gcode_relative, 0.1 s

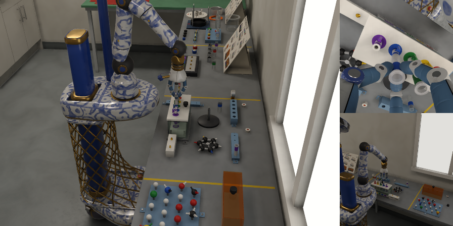R 342 -76 226, -4 1 -100, -1 100 1, 10, tips 0 -13 146, 12 7 147, -10 6 146. Base. Camera 520 -1665 1173, -11 83 -55, 99 12 -1

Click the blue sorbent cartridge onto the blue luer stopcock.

G91 G1 X0.0 Y0.0 Z0.0 A0.0 B0.0 C0.0 S8.6
M100 (thumb) 0.0 -4.1 1.0
M100 (index) 5.1 2.0 2.0
M100 (middle) -4.1 2.0 2.1
